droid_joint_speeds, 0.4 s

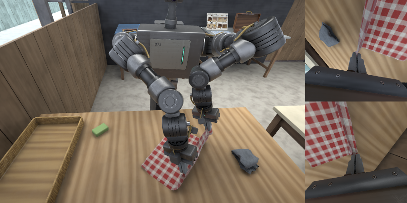R joints 105 -10 -133 60 -36 27 -151, 663 52 133, 18 25 -95, 53 79 31, 2. L joints 115 7 -129 119 -68 10 -21, 443 201 133, 3 35 -94, -55 -77 -31, 2. Torso joints 726. Base. Camera 966 -69 683, -79 -1 -61, -4 100 3

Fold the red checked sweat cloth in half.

[-0.01, -0.02, -0.01, -0.04, 0.00, 0.02, -0.01, 1.00, 0.00, 0.01, -0.01, -0.01, 0.00, 0.00, -0.02, 1.00, 0.000, 0.000, 0.000, 0.000]
